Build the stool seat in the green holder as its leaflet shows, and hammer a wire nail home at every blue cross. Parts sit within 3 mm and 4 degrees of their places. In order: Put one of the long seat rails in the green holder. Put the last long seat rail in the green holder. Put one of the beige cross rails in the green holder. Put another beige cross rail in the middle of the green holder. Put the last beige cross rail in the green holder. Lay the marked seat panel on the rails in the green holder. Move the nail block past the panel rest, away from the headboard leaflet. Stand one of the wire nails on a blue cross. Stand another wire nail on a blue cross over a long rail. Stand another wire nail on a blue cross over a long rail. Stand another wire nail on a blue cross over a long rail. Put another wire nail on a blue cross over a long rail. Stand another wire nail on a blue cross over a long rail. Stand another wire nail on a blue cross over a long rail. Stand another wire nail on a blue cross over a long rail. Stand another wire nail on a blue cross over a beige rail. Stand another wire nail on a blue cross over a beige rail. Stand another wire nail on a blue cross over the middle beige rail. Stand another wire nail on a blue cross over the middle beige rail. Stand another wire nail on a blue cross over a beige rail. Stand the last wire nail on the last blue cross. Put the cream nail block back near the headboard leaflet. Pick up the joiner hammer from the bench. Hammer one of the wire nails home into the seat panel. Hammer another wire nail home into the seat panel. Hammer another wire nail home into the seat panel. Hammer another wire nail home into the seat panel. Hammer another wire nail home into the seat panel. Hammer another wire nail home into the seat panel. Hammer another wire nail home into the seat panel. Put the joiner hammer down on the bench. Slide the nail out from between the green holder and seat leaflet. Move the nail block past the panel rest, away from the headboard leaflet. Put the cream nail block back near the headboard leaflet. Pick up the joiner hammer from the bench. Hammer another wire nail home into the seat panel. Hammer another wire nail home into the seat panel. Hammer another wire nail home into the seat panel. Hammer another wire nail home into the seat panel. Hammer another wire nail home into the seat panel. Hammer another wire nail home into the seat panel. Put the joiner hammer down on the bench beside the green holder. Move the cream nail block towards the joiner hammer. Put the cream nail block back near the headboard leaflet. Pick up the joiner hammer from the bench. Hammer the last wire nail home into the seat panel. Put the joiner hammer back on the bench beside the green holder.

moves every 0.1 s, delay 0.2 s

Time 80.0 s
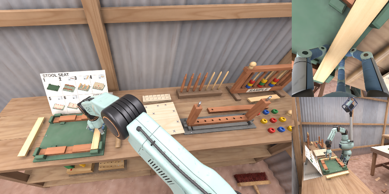C548 R425684347498600499599502512032t500461646i513511643m488511642e485574302 E495548

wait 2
R500502500
R500505500
R500505500
hold
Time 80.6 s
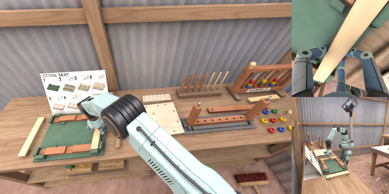C548 R425684347498600499599502513032t500461646i513511643m488511642e484574303 E495548

hold
hold
R500498500
R501496501501500499500
R501497501502500499500
